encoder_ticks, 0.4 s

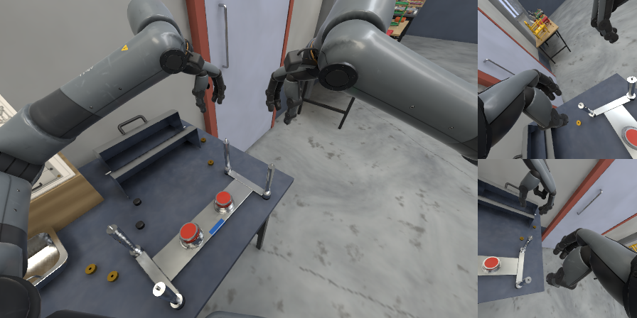R joints 71 58 -42 123 72 -85 48, 535 -45 362, 1 1 -100, 88 47 1, 44, tips 17 17 123, 26 77 125, 6 77 125, -13 40 67. L joints 60 62 -34 115 71 -83 32, 597 144 340, 2 1 -100, -90 44 -1, 43, tips 17 -17 123, 26 -77 125, 6 -77 125, -13 -40 67. Torso joints 627. Base. Camera 130 9 603, 70 8 -71, 12 -99 0
2861,2707,1569,3446,2871,1077,2597,44,17,17,123,26,77,125,6,77,125,-13,40,67,2731,2754,1662,3353,2852,1109,2414,43,17,-17,123,26,-77,125,6,-77,125,-13,-40,67,627,0,0,2048

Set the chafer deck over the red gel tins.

2861,2707,1568,3446,2871,1077,2598,44,17,17,123,26,77,125,6,77,124,-13,40,67,2741,2764,1692,3343,2905,1098,2358,43,17,-16,124,26,-77,125,6,-76,125,-13,-40,67,627,0,0,2048
